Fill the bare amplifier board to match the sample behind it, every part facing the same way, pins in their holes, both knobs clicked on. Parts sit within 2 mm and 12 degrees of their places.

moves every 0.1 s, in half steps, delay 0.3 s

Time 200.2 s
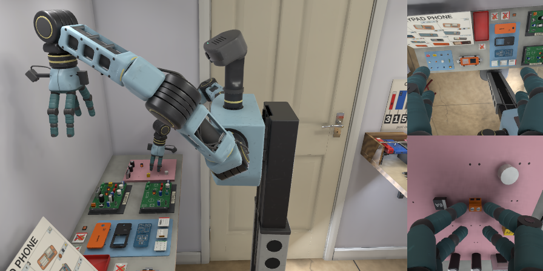C524 R436697595480598499503500400020t518482631i519518631m481518631r481482631e506605625 L419569429500600500504500600112t519566631i519434631m481434631r481566631e483550408

Ri500501500m500495500r500505500
Ri500501500m500495500
Rm500495500r500505500
Rm500495500r500505500
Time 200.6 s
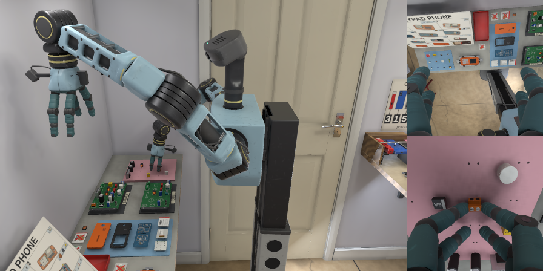C524 R435697595480598499503500400014t518485632i519514631m481511631r481489631e506605625 L419569429500600500504500600112t519566631i519434631m481434631r481566631e483550408

Rm500495500r500505500
Rt500504499i500496499m500497499r500502499
Rt500507497i500491496m500493496r500507496
R503498499t500509496i500487495m500490494r500510494
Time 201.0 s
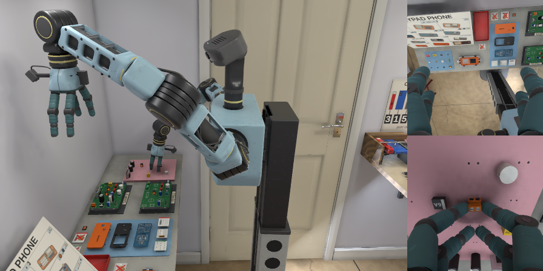C524 R435697595480598499503500400015t518485632i519516631m481507631r481493631e506605625 L419569429500600500504500600112t519566631i519434631m481434631r481566631e483550408

R503494499t500508497
R503486499
R501468498
R500452494500504500500
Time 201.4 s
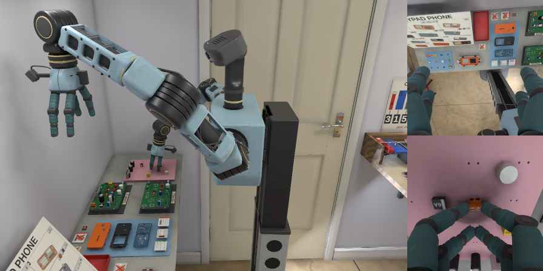C524 R435697595480598499503500400011t518487631i519514631m481506630r481494630e506605625 L419569429500600500504500600112t519566631i519434631m481434631r481566631e483550408

R500438474500516500500
R501436451500534500500
R497446417500556500500
R495462386500574500500
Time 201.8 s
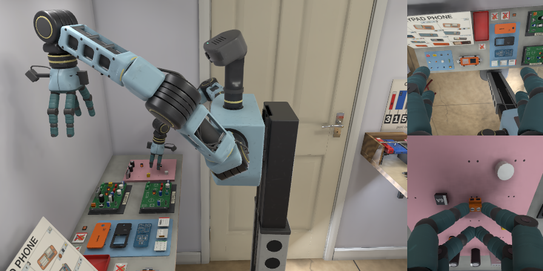C524 R435692595480598499502500400011t518487631i519514631m481506630r481494630e508604625 L419569429500600500504500600112t519566631i519434631m481434631r481566631e483550408

R495478364500586500500
R495490353500592500500
R498496350500594500500
R500498347500596500500
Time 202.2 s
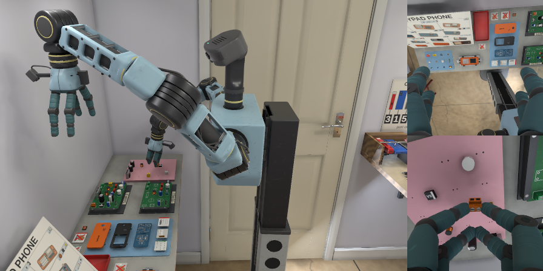C524 R435685582481598505473500404011t518487631i519514631m481506630r481494630e499603623 L419569429500600500504500600112t519566631i519434631m481434631r481566631e483550408

R502500346497596501500
R502502346499596502500e376520385
R505514344497594501500e391530376
R505526349499592502500e405534368
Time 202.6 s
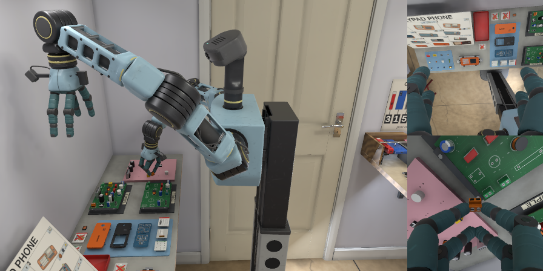C524 R434684560486598515430501428011t518487631i519514631m481506630r481494630e477604610 L419569429500600500504500600112t519566631i519434631m481434631r481566631e483550408

R505538366499582502500
R505542392499568502500
R505538431497546501500
R504526463497526501500
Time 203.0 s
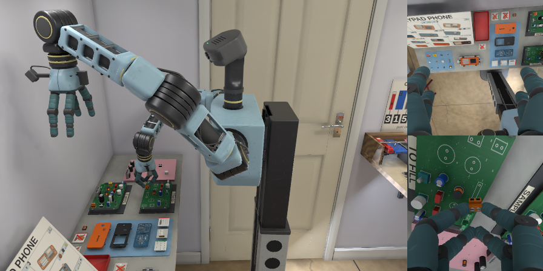C524 R434686536495598520404501471011t518487631i519514631m481506630r481494630e461609591 L419569428500600500504500600112t519566631i519434631m481434631r481566631e483550408

hold
R503506497
R502502501499502502500
hold
